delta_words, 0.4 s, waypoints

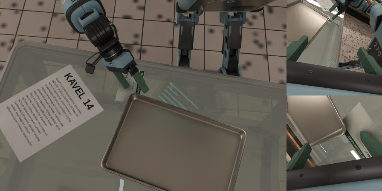R 4 1034 545, 51 70 -49, -50 71 49, 109. L 458 851 472, -91 38 19, 11 -23 97, 110. Camera 1949, 3 90 44, 100 -3 0

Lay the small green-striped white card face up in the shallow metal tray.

R left 26 down 3 away 30 ccw 6 open 1 L right 0
